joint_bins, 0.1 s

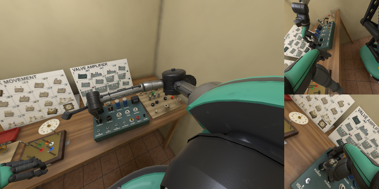R joints 70 34 -88 106 34 -73 77, 489 -34 126, 1 1 -100, 100 5 1, 27, tips 14 26 124, 24 68 125, 7 69 125, -10 43 56, -22 42 51. L joints 101 93 -118 128 108 -50 -52, 316 243 163, 0 0 -100, -26 97 0, 96, tips 15 12 123, 21 -106 124, 4 -106 125, -13 -107 122, -28 -104 102. Torso joints 384. Base. Head -37 42. Camera 74 -50 589, 58 -45 -68, -60 -80 1

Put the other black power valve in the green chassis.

128 128 128 128 128 128 128 91 128 128 128 128 129 128 128 128 128 128 127 130 128 128 129 128 128 128 128 128 128 128 255 128 128 128 128 128 128 128 128 128 128 128 128 128 128 128 128 128 128 128 128 128
